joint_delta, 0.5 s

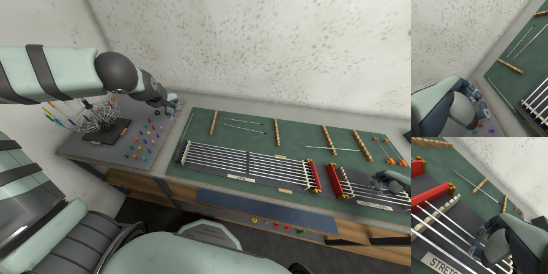R joints 150 91 38 80 70 -6 -90, 417 -556 43, -12 15 -98, 98 -11 -14, 3, tips 14 28 91, 15 50 92, 6 36 61, -8 34 55. L joints 158 40 43 122 56 -6 -15, 474 209 204, 0 0 -100, -100 0 0, 2, tips 14 -29 91, 15 -51 92, 5 -37 62, -8 -34 55. Torso joints 590. Base. Head 12 52. Camera 126 14 556, 60 13 -79, 21 -98 0

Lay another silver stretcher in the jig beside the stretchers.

R500500500506500502506499t500501500i500500500m500500500r500500500 L500500500500500500500501t500500500i500500500m500500500r500500500 B500500500
